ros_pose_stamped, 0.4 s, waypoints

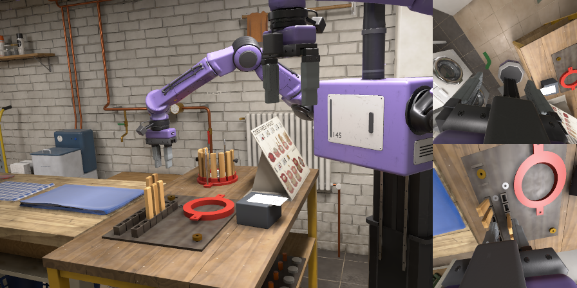R 534 -467 185, 0 0 -100, -59 81 1, 32. L 536 210 436, 0 0 -100, 0 -100 0, 94. Base. Camera 1006 772 494, -48 -86 -19, -87 49 -6
right_pose: {position: {x: 0.5341, y: -0.4674, z: 0.1852}, orientation: {x: 0.308, y: -0.951, z: -0.002, w: 0.001}}
right_gripper: {position: 0.0318}
left_pose: {position: {x: 0.5364, y: 0.2103, z: 0.4362}, orientation: {x: -1.000, y: 0.000, z: 0.000, w: 0.000}}
left_gripper: {position: 0.0940}
base: {forward: 0.0000, left: 0.0000, turn_left: 0.000}

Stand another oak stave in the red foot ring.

right_pose: {position: {x: 0.5661, y: -0.4335, z: 0.1694}, orientation: {x: 0.328, y: -0.945, z: 0.000, w: -0.002}}
left_pose: {position: {x: 0.5364, y: 0.2104, z: 0.4361}, orientation: {x: -1.000, y: 0.000, z: 0.000, w: 0.000}}
base: {forward: -0.0001, left: 0.0000, turn_left: 0.000}
